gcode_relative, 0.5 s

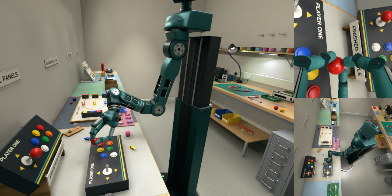R 538 38 136, 77 30 -56, 58 -70 42, 22, tips 0 -24 152, 7 4 145, -22 13 152. Base. Camera 639 679 553, -48 -81 -33, -87 50 4

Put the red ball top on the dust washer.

G91 G1 X-13.5 Y105.9 Z8.0 A0.2 B0.0 C18.5 S7.6
